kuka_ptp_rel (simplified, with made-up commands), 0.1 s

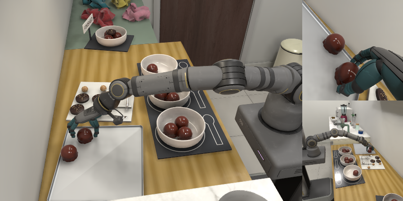R joints -12 69 -42 50 69 30 -39, 743 -38 27, 18 0 -98, 98 -1 18, 58, tips 13 4 104, 17 74 105, 3 75 105. Torso joints 488. Base. Camera 625 615 697, -13 -76 -64, -99 16 0

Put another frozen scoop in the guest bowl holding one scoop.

GRIP(52.2)
SET_thumb({thumb_x 0.0, thumb_y 2.7, thumb_z 0.0})
SET_index({index_x 0.0, index_y -3.1, index_z 0.0})
SET_middle({middle_x 0.0, middle_y -2.6, middle_z 0.0})
